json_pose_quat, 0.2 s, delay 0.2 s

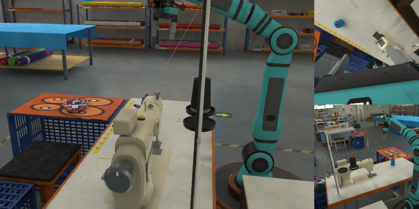R 438 -314 469, 14 2 -99, -6 100 1, 110. Camera 1287 816 640, -55 -76 -33, -81 58 1
{"arm": {"position": [0.438, -0.314, 0.469], "rotation": [0.069, -0.029, 0.997, 0.007], "gripper": 0.110}}

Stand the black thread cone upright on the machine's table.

{"arm": {"position": [0.471, -0.199, 0.463], "rotation": [0.137, -0.052, 0.989, 0.018]}}
